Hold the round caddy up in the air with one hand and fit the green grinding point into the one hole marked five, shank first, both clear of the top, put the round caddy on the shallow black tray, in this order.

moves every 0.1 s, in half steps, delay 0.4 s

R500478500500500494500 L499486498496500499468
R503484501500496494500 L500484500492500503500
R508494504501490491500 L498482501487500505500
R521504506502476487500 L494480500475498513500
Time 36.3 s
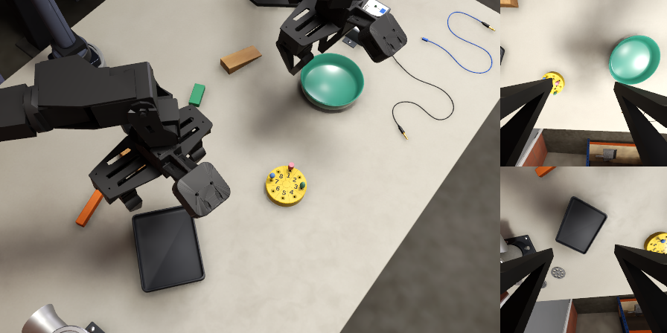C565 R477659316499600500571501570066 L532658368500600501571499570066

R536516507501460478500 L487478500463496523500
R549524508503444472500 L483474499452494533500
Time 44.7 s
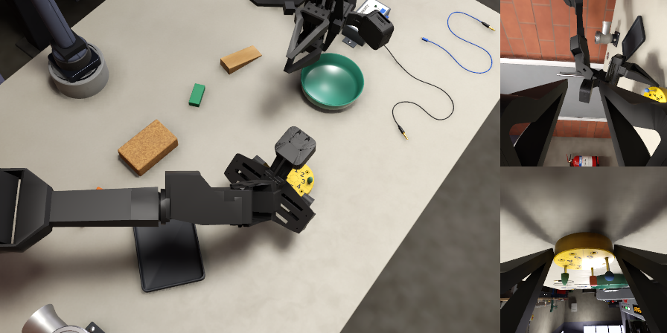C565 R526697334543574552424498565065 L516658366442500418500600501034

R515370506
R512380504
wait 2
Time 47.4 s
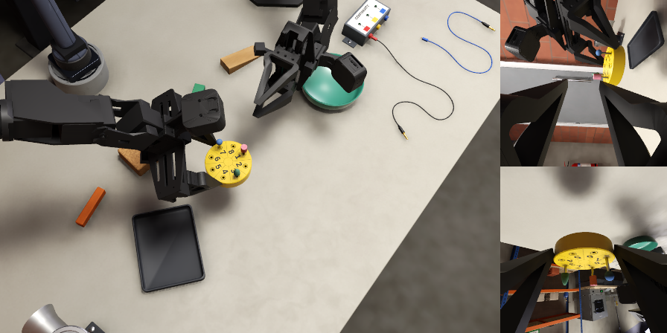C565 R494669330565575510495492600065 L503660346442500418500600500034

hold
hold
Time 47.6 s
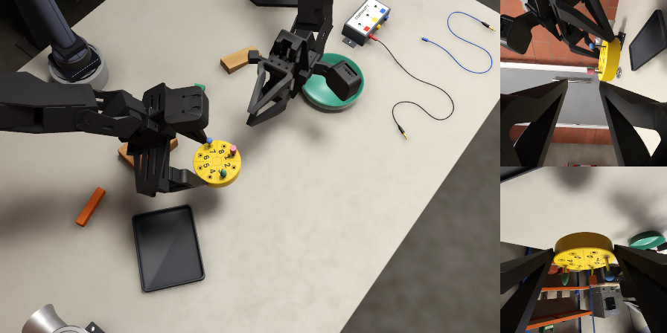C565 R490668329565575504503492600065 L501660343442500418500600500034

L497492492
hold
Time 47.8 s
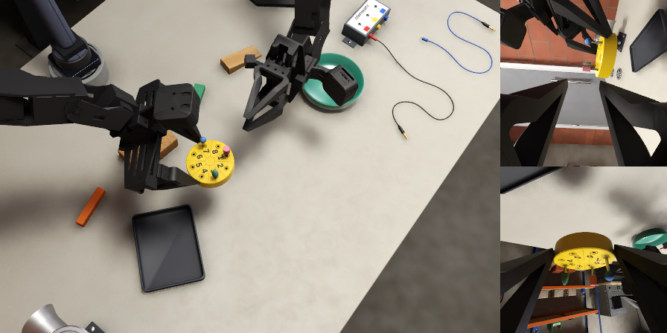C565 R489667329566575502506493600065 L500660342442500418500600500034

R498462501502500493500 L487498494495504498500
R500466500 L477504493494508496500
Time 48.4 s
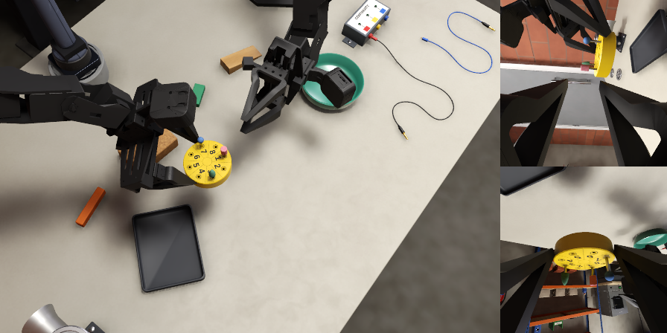C565 R488667329565576501506493600065 L499661341442500419501600500034

L470506468
L477498463
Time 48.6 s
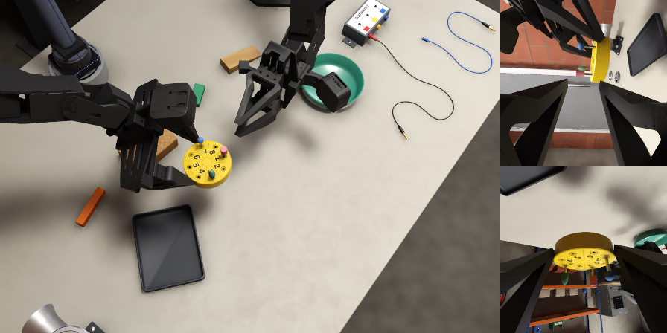C565 R488667329565576501506493600065 L495664341438501421503600499034

L483492463
L486490465
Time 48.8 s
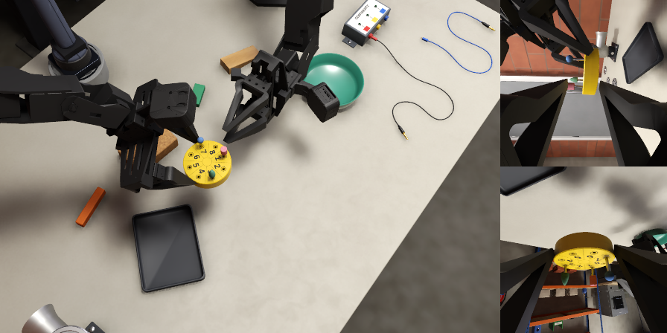C565 R488667329565576501506493600065 L492667340435502424504600499034

L488490470
L492490475
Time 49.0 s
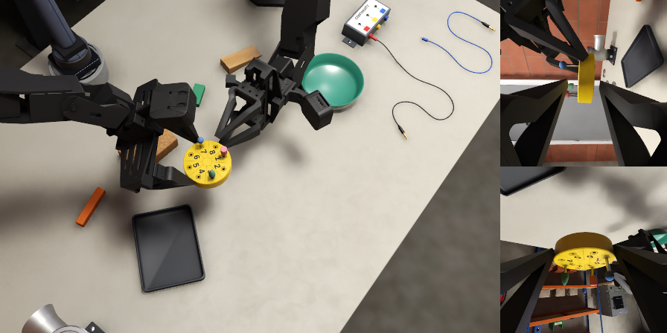C565 R488667329565576501506493600065 L490668337434502425505600498034

hold
hold
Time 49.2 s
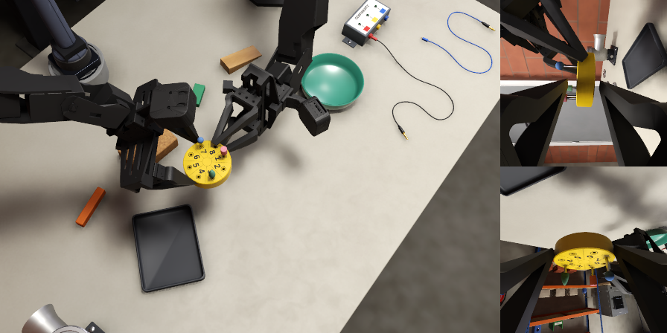C565 R488667329565576501506493600065 L489668335434502425505600498034

hold
hold
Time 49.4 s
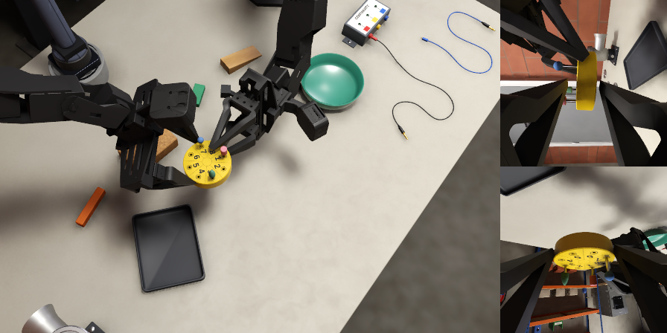C565 R488667329565576501506493600065 L488668333434502425505600498034

L499482496496500501492
L499478498496500499476
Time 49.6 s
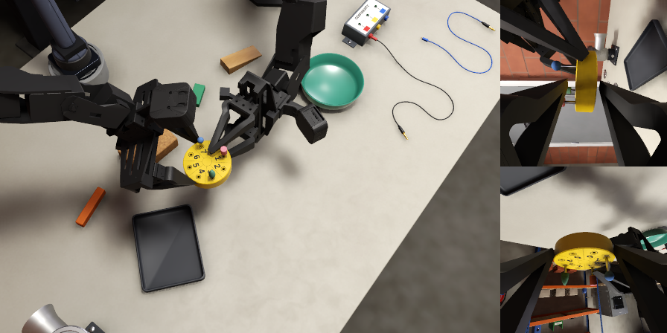C565 R488667329565576501506493600065 L488668333434502425505600498034

L499476498
hold
hold
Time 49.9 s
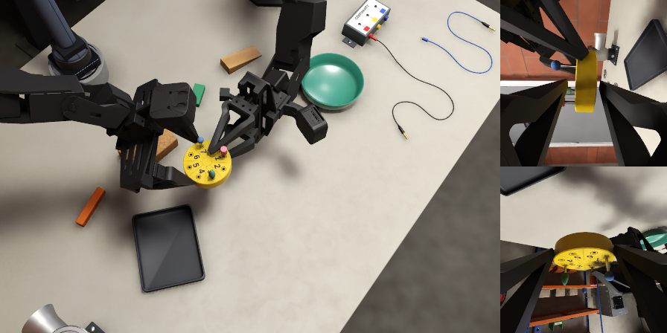C565 R488667329565576501506493600065 L488668333434502425505600498032

hold
hold
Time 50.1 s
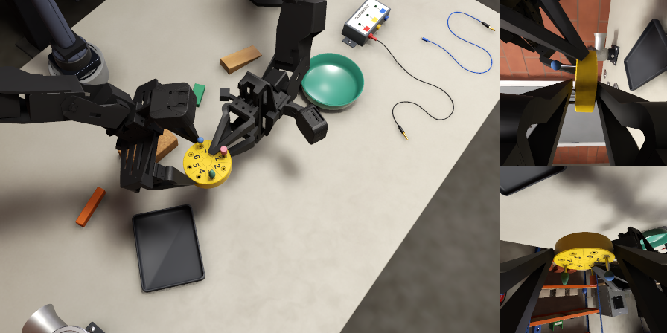C565 R488667329565576501506493600065 L488668333434503425505600499018

R503468501502500493510
hold
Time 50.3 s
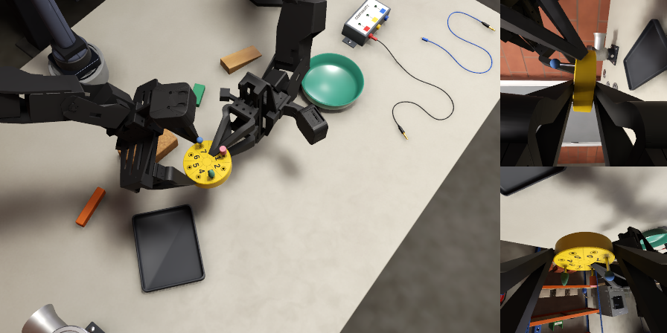C565 R488667329565576501506493600065 L488668333434503425505600499017

hold
hold
hold
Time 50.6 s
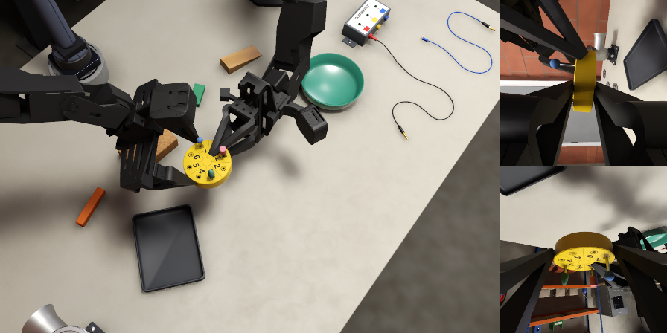C565 R488667329565576501506493600066 L488668333434503425505600499017

hold
R497466503 L499472498
R491462503503500490500 L499470498492502501500
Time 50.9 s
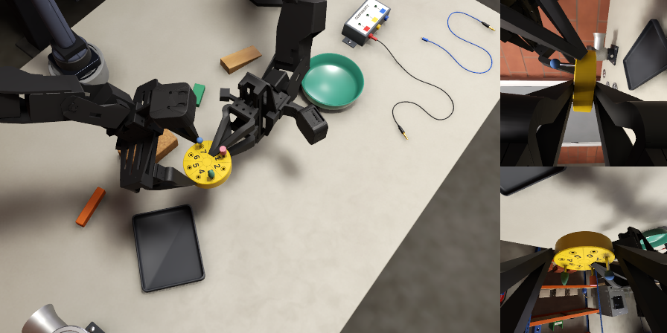C565 R488667329565576501506493600066 L488668333434503425505600499017

R482454504
R475440502503502490500 L499468498
R480412503
R487396498504500492460
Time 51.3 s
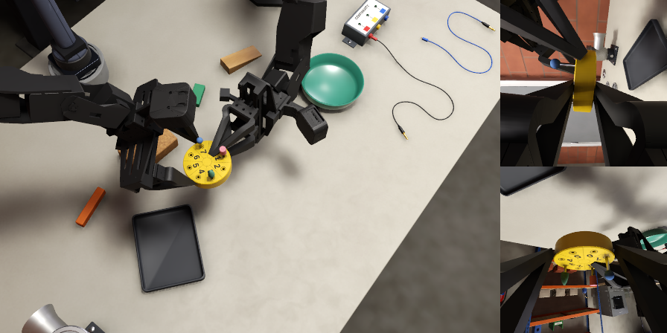C565 R488667329565576501507493600066 L488668333434503425506600499017

R504412488503500503460
R524432477504498511460
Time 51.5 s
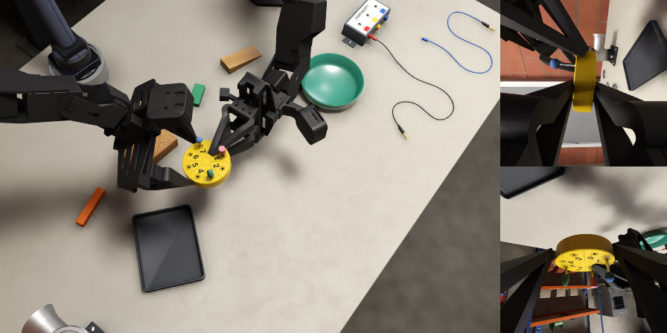C565 R486667329565576501507493600066 L488668333434503425506600499017

R533454467505500520466
R536478464505500521500
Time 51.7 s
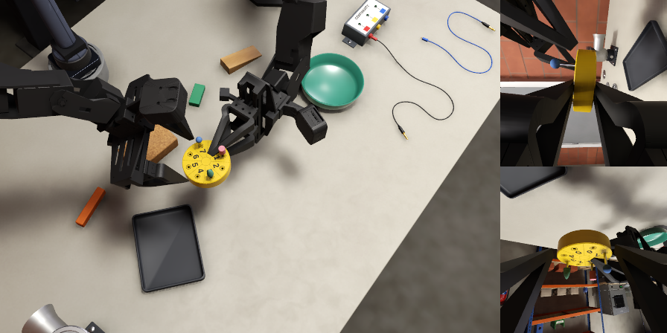C565 R485663329565576500507494600062 L488668333434503425506600499017

R533490472505500520500
R526488478505500513500
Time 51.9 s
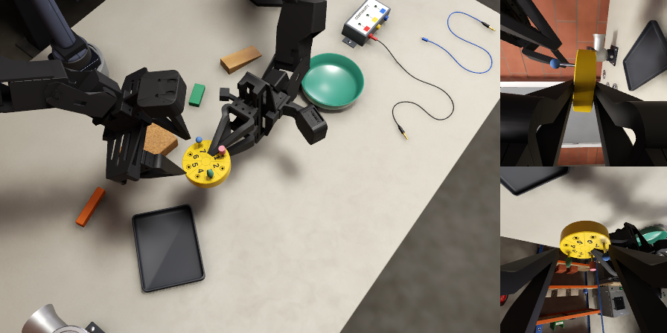C565 R485658328563578501506493600044 L488668333434503425506600499017

hold
hold
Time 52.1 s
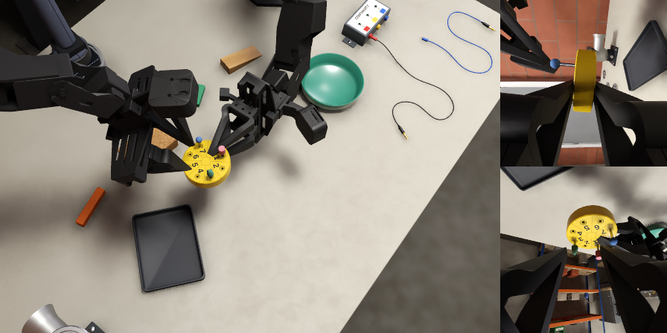C565 R488657325557582502507493600026 L488668333434503425506600499017

hold
hold
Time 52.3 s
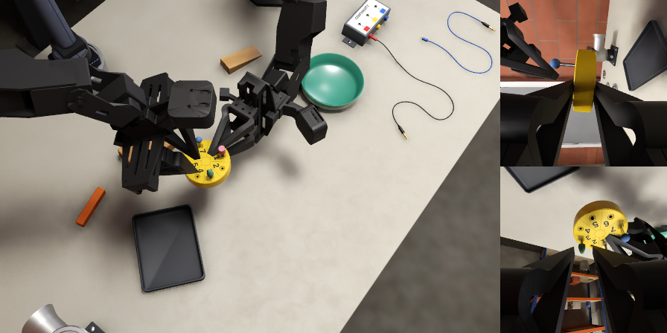C565 R490658323553585502507493600019 L488668333434503425506600499017

R508496499
R511508501501498497500
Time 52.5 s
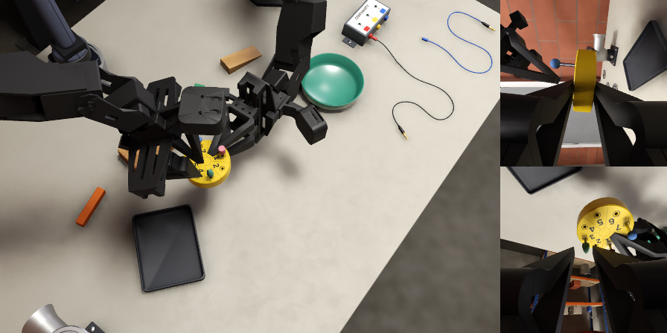C565 R490658323551586503507493599019 L488668333434503425506600499017

R516510503501498496500
R521510506502498495500
R523508505
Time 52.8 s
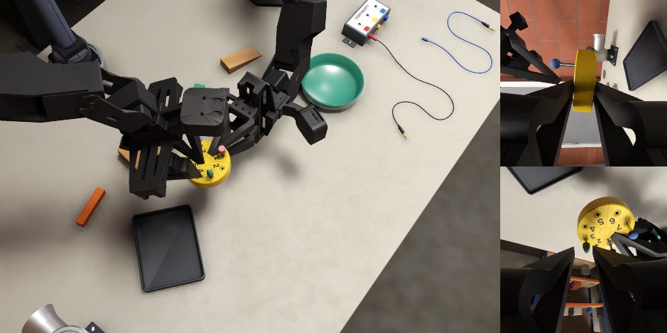C565 R490658323551586503507492599019 L488668333434503425506600499017

R522504503
R520496502
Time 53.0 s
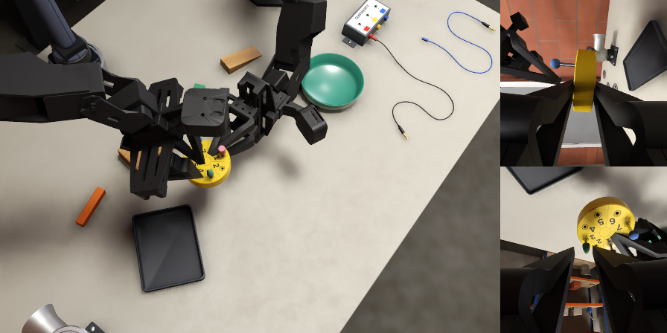C565 R491659323551586503507492599019 L488668333434503425506600499017

R517490501
hold
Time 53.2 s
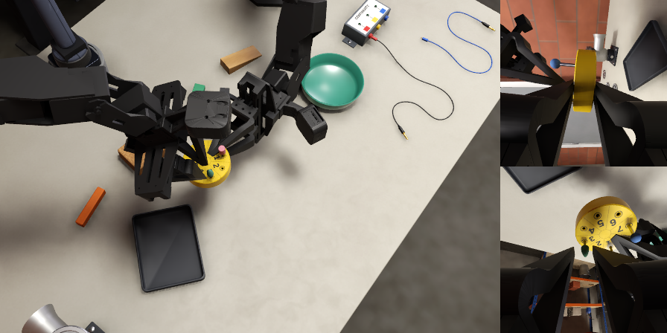C565 R492661323551586504506492599019 L488668333434503425506600499017

hold
hold
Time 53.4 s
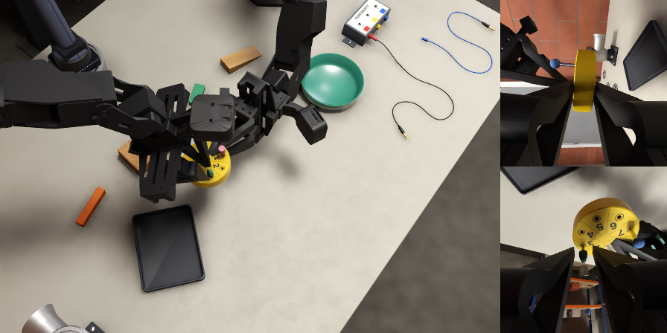C565 R493663324551586504506492599019 L488668333434503425506600499017

hold
R508480497500500494497
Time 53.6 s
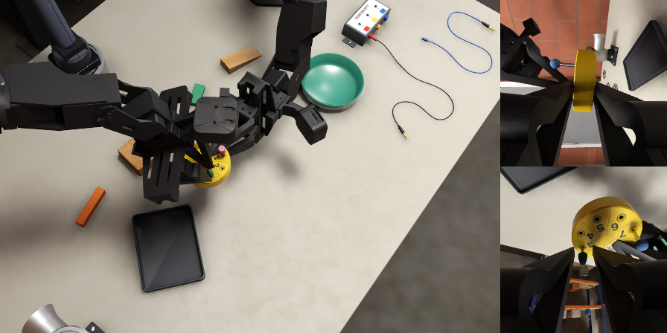C565 R494664324551586504506492599019 L488668333434503425506600499017

R506480498498500494500
R505480496498498494496
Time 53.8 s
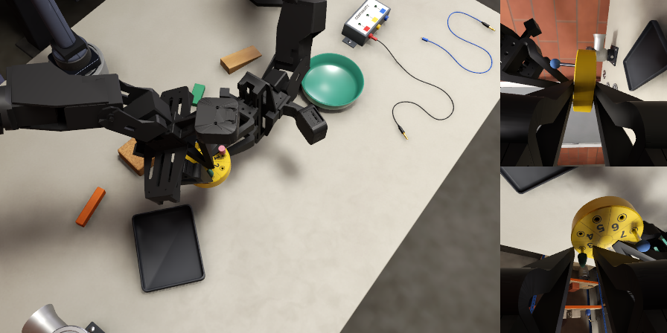C565 R494664324550586504506492599019 L488668333434503425506600499017

hold
R504480499500500494497
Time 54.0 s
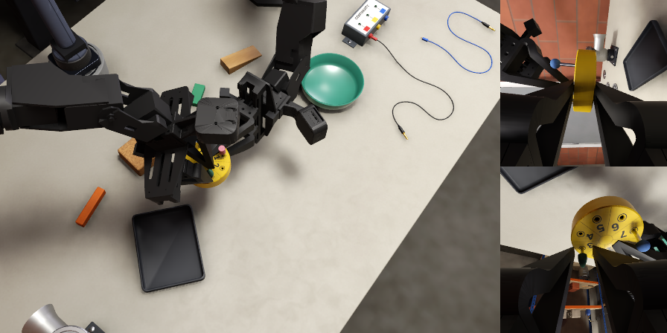C565 R494664324551586504506492599019 L488668333434503425506600499017

hold
R504480499500500494497
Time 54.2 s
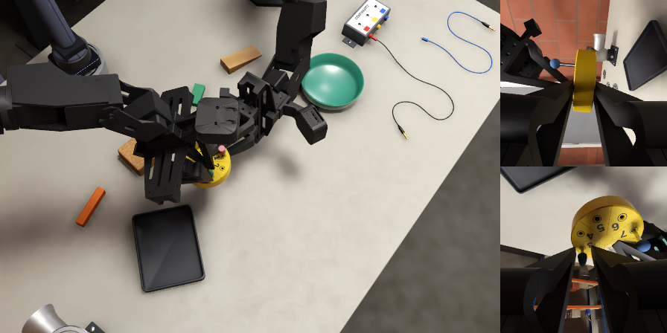C565 R494664323551586504506492600015 L488668333434503425506600499017

hold
hold
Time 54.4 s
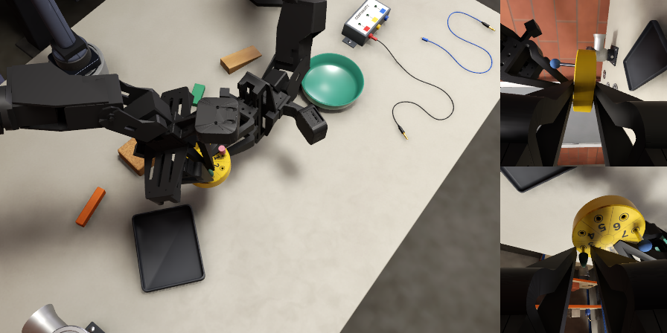C565 R494664323551586503506493600012 L488668333434503425506600499017

hold
R502476499
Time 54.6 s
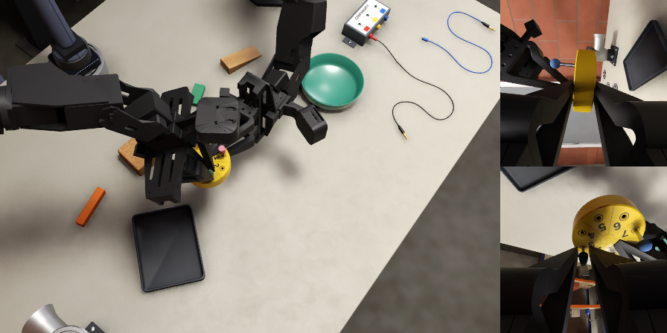C565 R494664323551586503506493600009 L488668333434503425506600499017

R501472502502500495500
hold
hold
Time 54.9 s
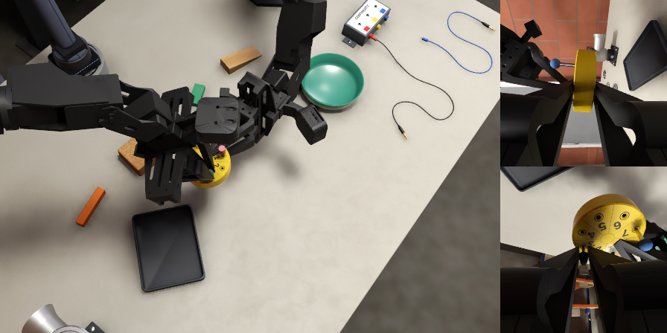C565 R494664323551586503506493600009 L488668333434503425506600499017

hold
R500460500501500491500
R500448500502500489500
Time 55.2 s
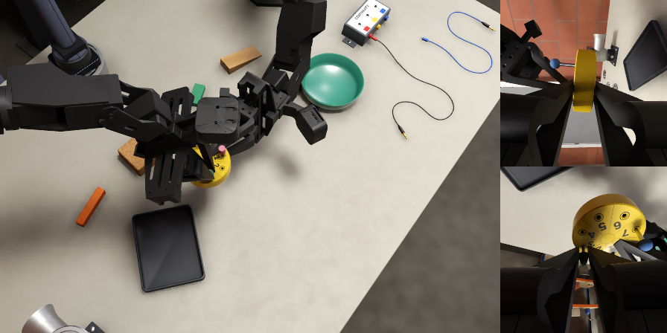C565 R494664323551586503506492600009 L488668333434503425506600499017

R498440501
R498432501504500486500
R496424501503500484500
R496418499
R496420499503500484500
R496426499503500484500
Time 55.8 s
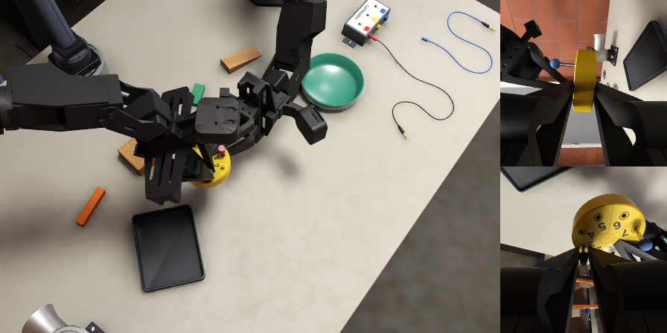C565 R494664323551586504506492600009 L488668333434503425506600499017

hold
hold
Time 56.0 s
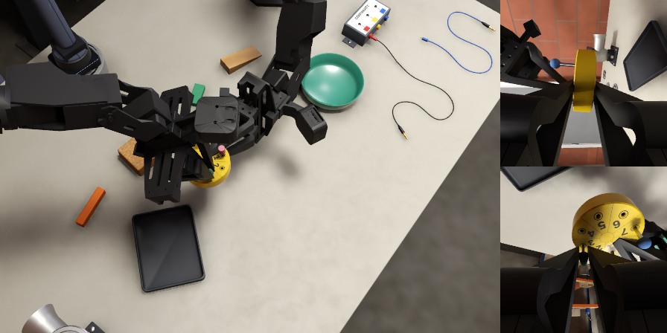C565 R494662323552585504506492599009 L488668333433503425506600499017

hold
hold
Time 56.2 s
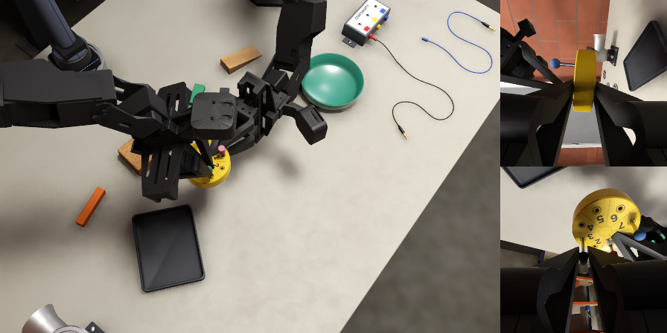C565 R494660323553585504506492599009 L488668333433503425506600499017

R491452503501500491500
R483458506502500493500
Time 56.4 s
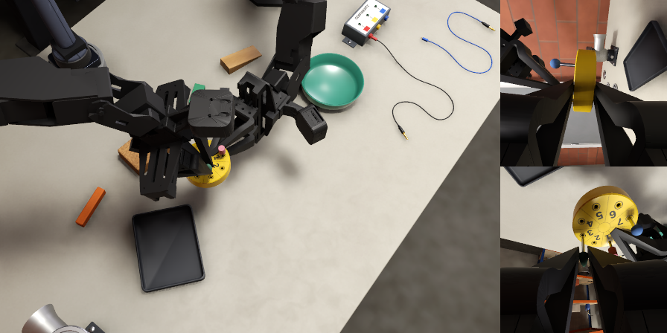C565 R494659323554584504506491599009 L488668333433503425506600499017

R474458509
R464456512500500494500
R461454515
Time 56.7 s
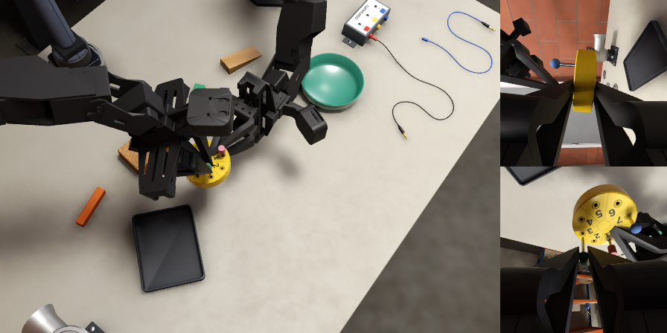C565 R494658323554584504506491599009 L488668333433503425506600499017

R462454517
R465458516
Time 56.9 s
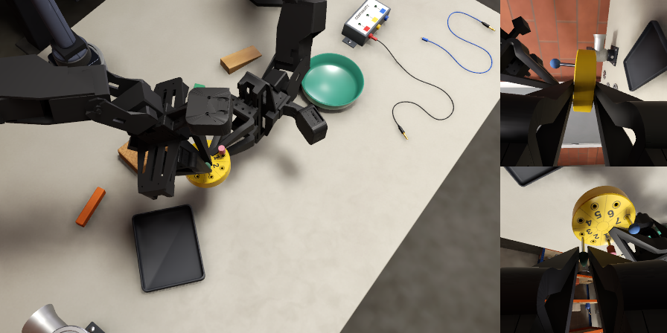C565 R492659324553584504506491599009 L488668333433503425506600499017

R471462514
hold
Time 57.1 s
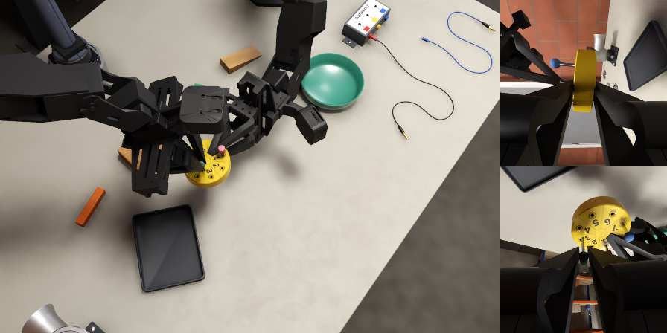C565 R490659325553585504506492599009 L488668333433503425506600499017

R489462506
hold
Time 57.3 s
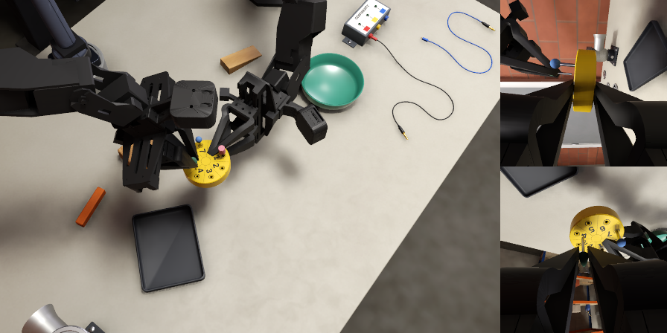C565 R487659326552585503506492599009 L488668333433503425506600499017

hold
hold
